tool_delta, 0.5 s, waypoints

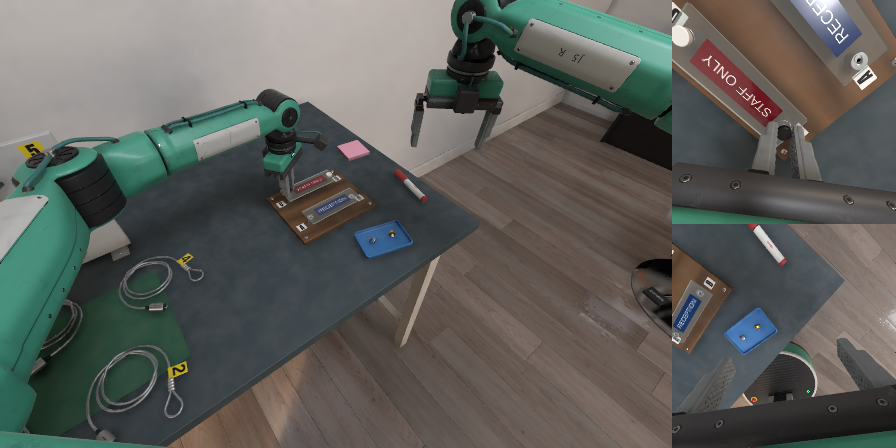R 209 331 523, 0 100 0, 100 0 -8, 110. L -122 527 615, 0 100 0, -31 0 -95, 15. Camera 1380, 0 73 68, 100 0 0

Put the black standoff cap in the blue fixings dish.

R500500500 L500500497500500402485
